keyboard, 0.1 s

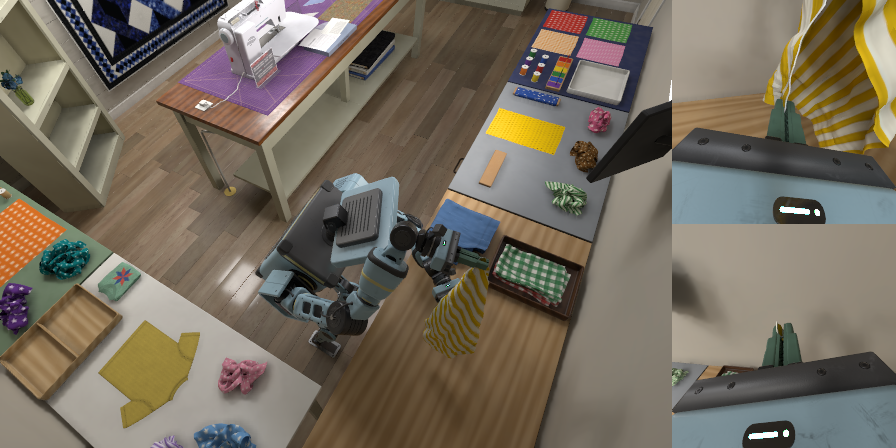R 304 871 456, 92 10 -38, -36 -17 -92, 3. L 359 1376 519, 35 4 -94, -94 1 -35, 2. Base. Camera 1576, -6 82 56, 100 8 0

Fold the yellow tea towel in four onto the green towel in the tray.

R> a2 f2 s1 k1 j1 x3 L> d1 r1 w4 i1 l1 x2
